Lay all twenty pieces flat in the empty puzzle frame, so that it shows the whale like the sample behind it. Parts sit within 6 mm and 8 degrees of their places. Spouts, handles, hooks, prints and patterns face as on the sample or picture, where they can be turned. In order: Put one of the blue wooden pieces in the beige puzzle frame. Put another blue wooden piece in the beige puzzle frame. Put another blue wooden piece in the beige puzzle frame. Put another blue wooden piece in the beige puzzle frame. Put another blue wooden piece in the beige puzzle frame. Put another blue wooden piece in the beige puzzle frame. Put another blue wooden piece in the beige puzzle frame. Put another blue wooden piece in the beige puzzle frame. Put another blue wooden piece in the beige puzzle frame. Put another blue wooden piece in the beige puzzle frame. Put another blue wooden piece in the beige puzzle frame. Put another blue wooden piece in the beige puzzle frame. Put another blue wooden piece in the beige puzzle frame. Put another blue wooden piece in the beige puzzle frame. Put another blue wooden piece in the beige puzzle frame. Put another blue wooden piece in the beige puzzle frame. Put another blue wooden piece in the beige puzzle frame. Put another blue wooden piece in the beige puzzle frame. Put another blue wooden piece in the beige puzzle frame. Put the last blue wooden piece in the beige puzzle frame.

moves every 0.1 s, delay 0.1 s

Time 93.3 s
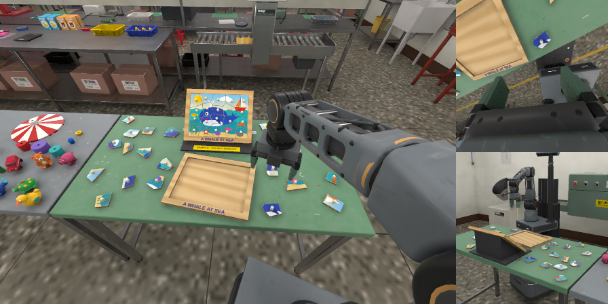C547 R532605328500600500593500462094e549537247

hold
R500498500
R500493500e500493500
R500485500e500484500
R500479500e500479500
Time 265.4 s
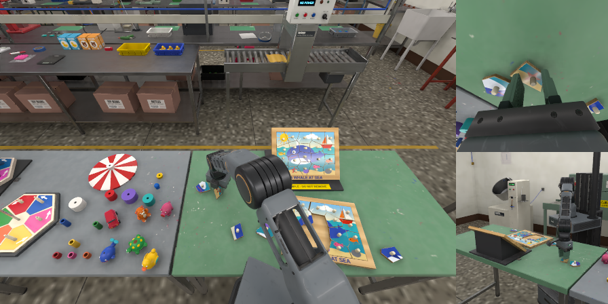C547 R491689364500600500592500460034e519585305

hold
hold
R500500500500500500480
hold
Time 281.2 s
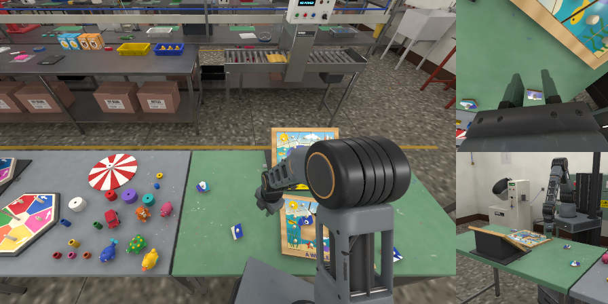C547 R536675333501600500562500421034e543554288

R452501527500477501500
R453501527500477501500
R452500527501477500500
R452500526501478500500
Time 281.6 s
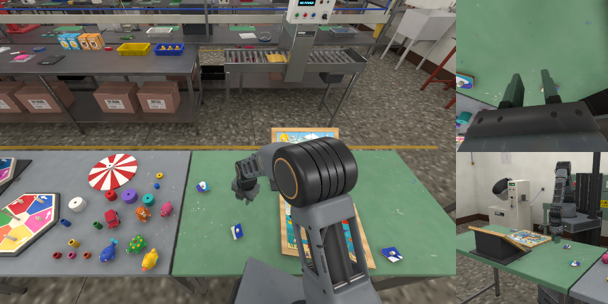C547 R515676345500600500585500447034e532560293

R452500526500478501500
R452500527500478501500
R452500527500477500500
R452501526500477500500
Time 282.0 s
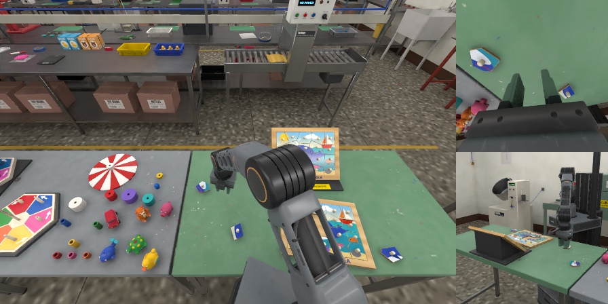C547 R494676356500600500598500478034e522571298

R454503525500478501500
R462507521500478501500
R472510516501478501500
R484510510501483500500
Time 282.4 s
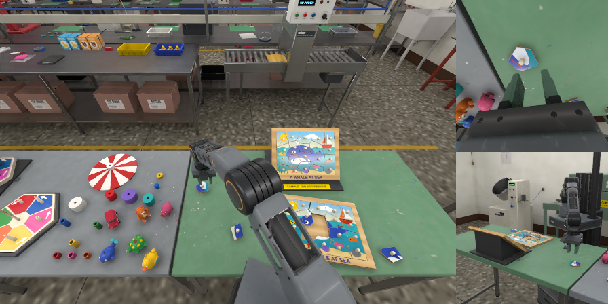C547 R474677367500600499599500513034e513587303

R493508505501488500500
R498504502
R500501501
hold
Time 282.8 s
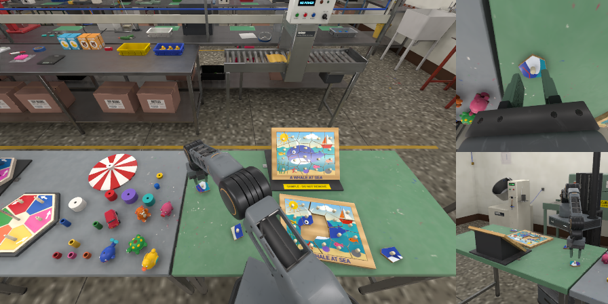C547 R470680370500600500595500532034e510595304

R501500500500500500500
hold
R500501500
R500506500
R500512500
R501516500
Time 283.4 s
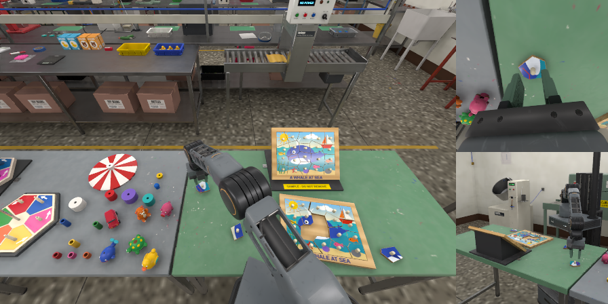C547 R470681370500600500595500532034e510595304

R501517500
R501515501
R500512500500500500486
R500508500
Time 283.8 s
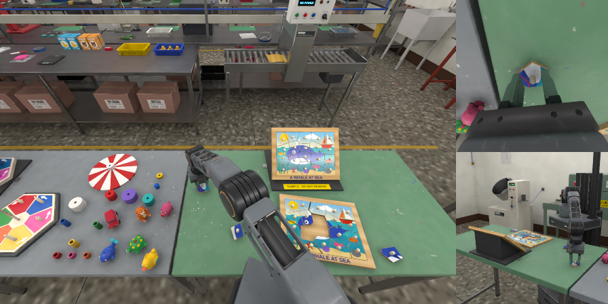C547 R470688370500600500595500532034e510600305

R500505500
R500502500
hold
R500500500500500500476
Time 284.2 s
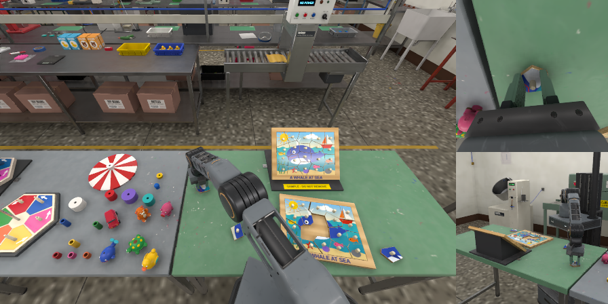C547 R470691370500600500595500532025e510602305

hold
hold
hold
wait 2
R500494500
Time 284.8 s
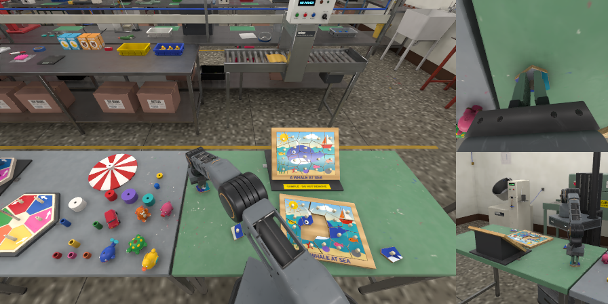C547 R470691370500600500595500532011e510602305

R501487499500501500500
R504479498500505500500
R510474495500511500500
R522473489500517500500
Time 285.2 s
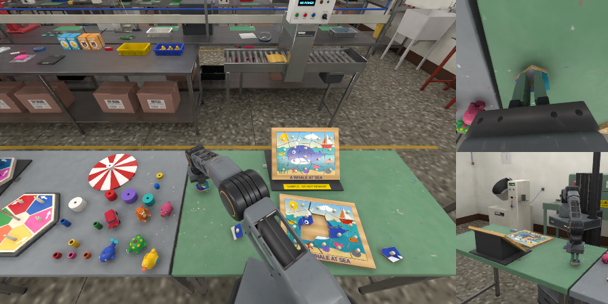C547 R471686370500600500596500528011e510598305

R534476483499522500500
R543484479499524500500
R547493477500524500500
R549499476500523500500
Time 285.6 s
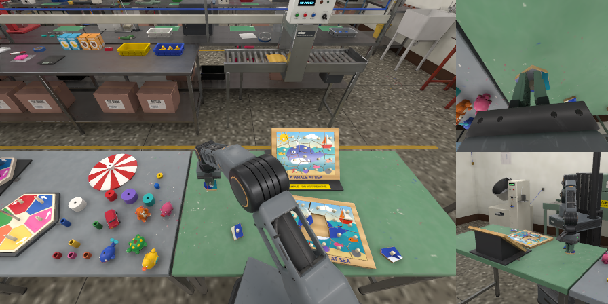C547 R484676363500600500600500498011e517579301

R549500475499523500500
R549500475499523500500
R548500476500523499500
R549500476500524499500
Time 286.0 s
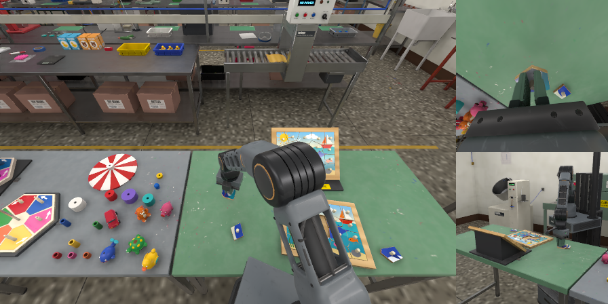C547 R505676352499600500593501464011e528566296

R549500476499524500500
R549500476499523500500
R549501476500523499500
R549500476500523499500
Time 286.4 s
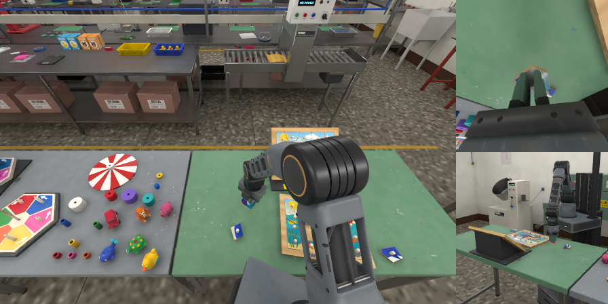C547 R526676342499600500574500433011e538558292

R549500476500523500500
R549500476500523500500
R548500476500523499500
R548500477499524499500
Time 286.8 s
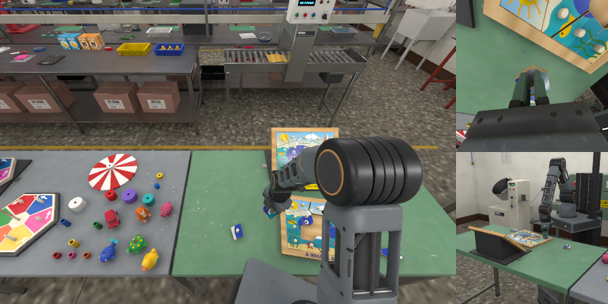C547 R548676331499600500547501412011e549553288

R549501477499524500500
R549502476500523500500
R548503477500523499500
R539508481500523499500
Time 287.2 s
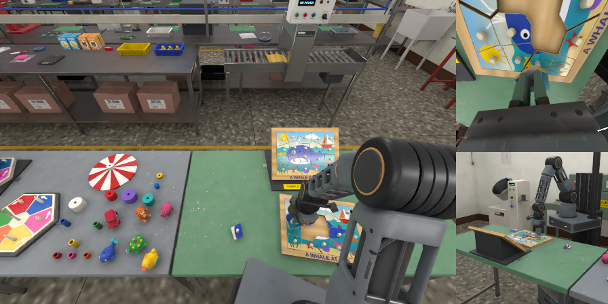C547 R569676321499600500512500401011e561550283

R529512487499522499500
R517511494499517499500
R507508498500512500500
R502505499500506500500
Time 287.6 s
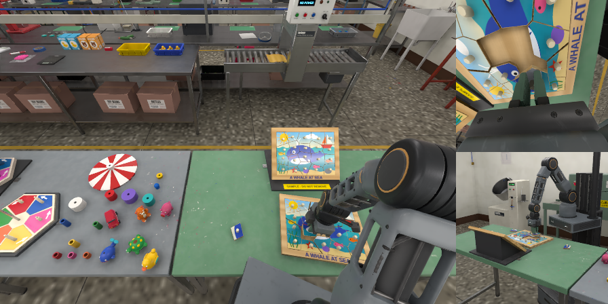C547 R582680314500600500481500402011e569552283

hold
hold
hold
R500505500
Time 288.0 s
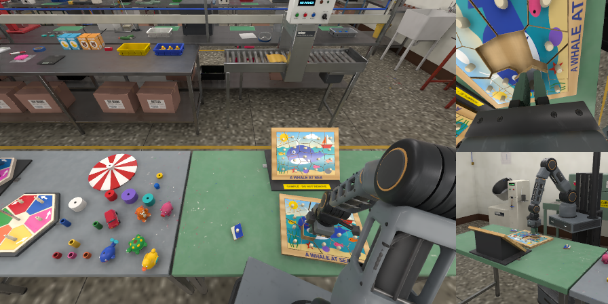C547 R583681314500600500475500403011e570553284

R500511500
R500511500
R500508500
R500506500
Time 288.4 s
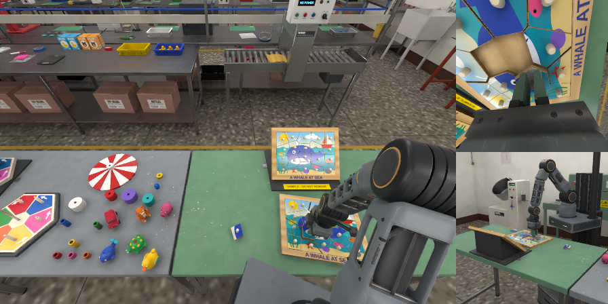C547 R582685314500600500475499403011e571555287

R500506500
R499505500
R498505499
R499504499
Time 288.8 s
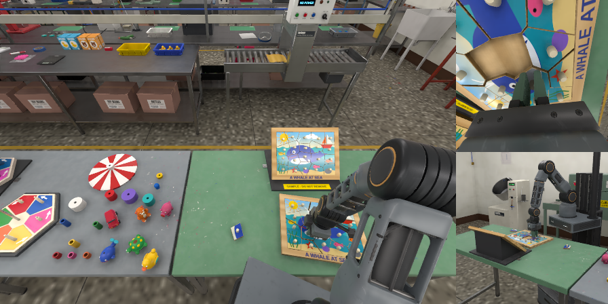C547 R582688314500600500475500403011e571557289

R499504500
hold
hold
R499502500500500500511
hold
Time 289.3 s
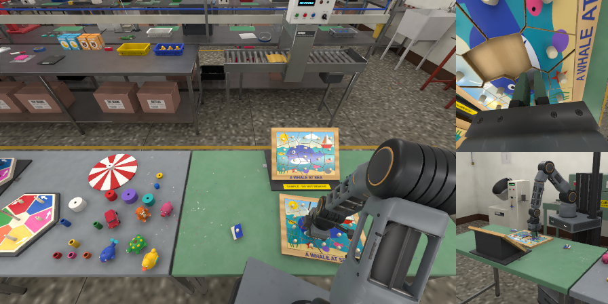C547 R582689314500600500476500403011e572558290

hold
hold
hold
hold
hold
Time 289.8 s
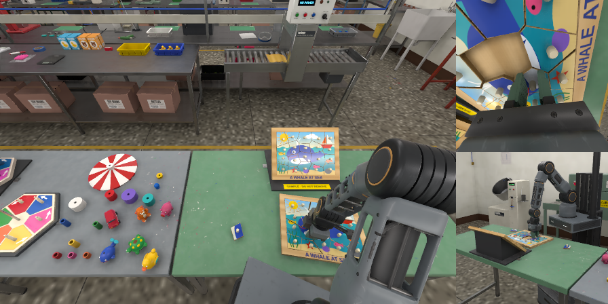C547 R582689314500600500476500403022e572558290

hold
R501492500
R500485500500499500512
R495480500500494500500
R488478500500488500500
